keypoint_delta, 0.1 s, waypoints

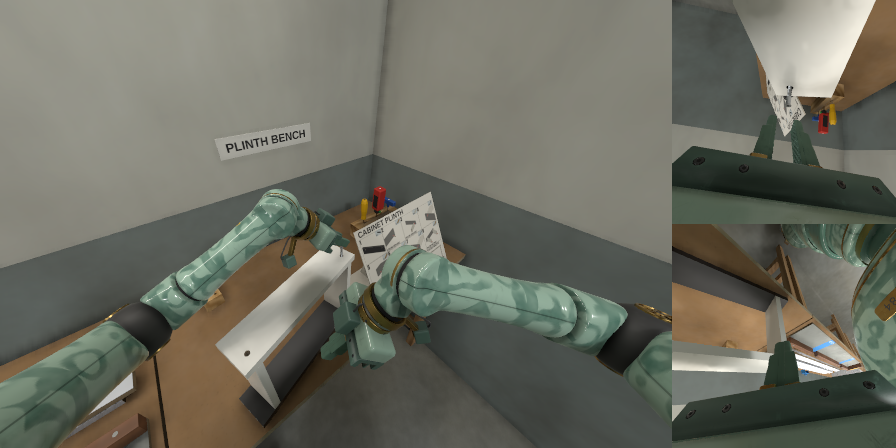R -11 405 180, -57 82 -7, 14 0 -99, 0. L 12 373 439, 59 68 45, -59 -3 81, 22. Base. Head 6 36. Camera 696, 0 59 80, 100 0 0

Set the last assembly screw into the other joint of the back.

R500500500500500499500500499 L493485495496500504502500497 B500500500 E503500
